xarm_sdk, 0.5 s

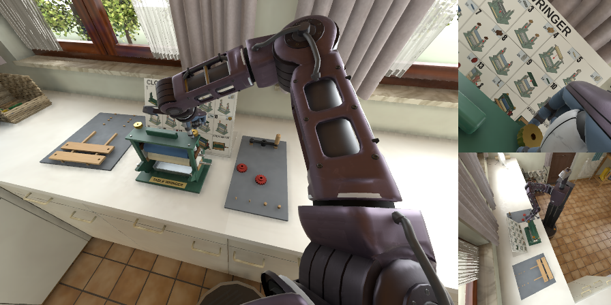R 562 -138 208, -1 1 -100, 79 -62 -1, 12, tips 11 22 104, 13 55 105, 5 37 53, -8 34 48, -18 33 44. Base. Head -28 46. Camera 122 -41 560, 61 -32 -72, -47 -88 0
arm.set_servo_cartesian([561.9, -138.1, 207.6, -179.4, -0.1, 51.9])
arm.set_gripper_position(123)
arm.move_thumb(11.5, 21.9, 104.2)
arm.move_index(13.2, 55.3, 104.9)
arm.move_middle(5.4, 37.1, 53.5)
arm.move_ring(-7.8, 34.1, 48.4)
arm.move_little(-17.6, 33.4, 43.8)
base.move(0.0, 0.0, 0.0)
head.move(-27.9, 46.0)

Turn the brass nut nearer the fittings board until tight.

arm.set_servo_cartesian([561.9, -137.3, 208.7, -179.9, 0.0, 74.3])
arm.set_gripper_position(200)
arm.move_thumb(10.7, 16.5, 104.2)
arm.move_index(13.5, 59.9, 105.2)
arm.move_middle(5.4, 36.5, 55.3)
arm.move_ring(-7.8, 33.6, 50.0)
arm.move_little(-17.5, 32.9, 45.3)
